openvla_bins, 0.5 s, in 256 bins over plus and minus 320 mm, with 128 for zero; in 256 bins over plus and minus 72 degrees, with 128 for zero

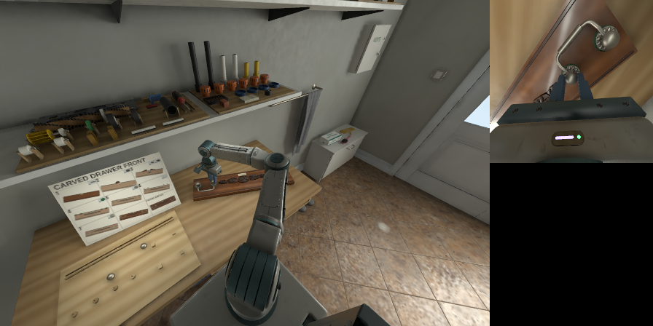R -185 98 949, 0 75 66, -86 -34 38, 23. Base. Camera 766, 0 -75 -67

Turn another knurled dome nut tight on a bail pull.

128 128 128 127 206 197 23 128 128 128
